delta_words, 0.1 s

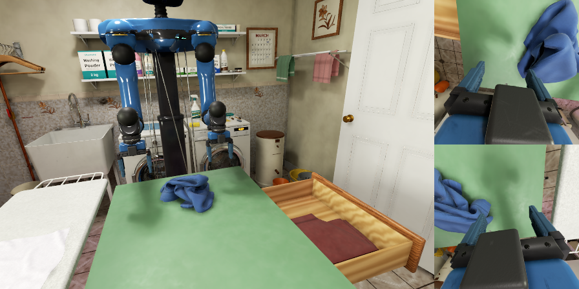R -343 377 812, 3 100 -8, -96 0 -29, 94. L -1 387 955, 2 100 -8, -96 0 -29, 92. Base. Camera 697, -1 32 95, 100 4 0

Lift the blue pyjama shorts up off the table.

R right 1 tipaway 0 L right 1 tipaway 0 B500492500
